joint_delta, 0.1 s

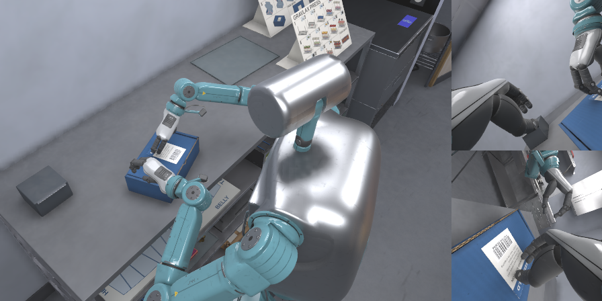R joints 56 37 -43 94 -98 69 119, 540 -138 96, 35 9 -93, -4 100 9, 24, tips 14 27 124, 21 66 126, 5 67 125. L joints 47 27 -69 129 151 80 -112, 499 39 170, 73 -12 -67, -66 11 -74, 24, tips 15 -27 124, 21 -66 125, 4 -66 125. Torso joints 328. Base. Camera 14 615 1040, 24 -64 -73, -93 -37 2

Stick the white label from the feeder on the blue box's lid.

R502502501503504505503501t501500500i500500500m500499500 L498590522510517401537500t500500500i500500500 B500500500
